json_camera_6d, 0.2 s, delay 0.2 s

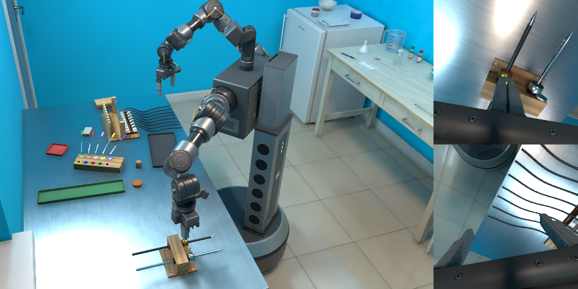R -257 -286 2299, -5 83 56, -47 48 -74, 110. L -108 307 1547, -5 83 56, 51 50 -70, 2. Base. Camera 2009, 5 -83 -56
{"right": {"position": [-0.257, -0.286, 2.299], "rotation": [0.883, 0.299, -0.362, -0.467, 0.479, -0.744], "gripper": 0.110}, "left": {"position": [-0.108, 0.307, 1.547], "rotation": [0.860, -0.251, 0.445, 0.509, 0.501, -0.700], "gripper": 0.002}, "base": [0.000, 0.000, 0.000]}

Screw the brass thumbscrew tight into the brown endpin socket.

{"right": {"position": [-0.257, -0.285, 2.299], "rotation": [0.883, 0.299, -0.362, -0.467, 0.479, -0.744], "gripper": 0.110}, "left": {"position": [-0.108, 0.307, 1.547], "rotation": [0.944, 0.223, -0.244, -0.326, 0.514, -0.793], "gripper": 0.000}, "base": [0.000, 0.000, 0.000]}
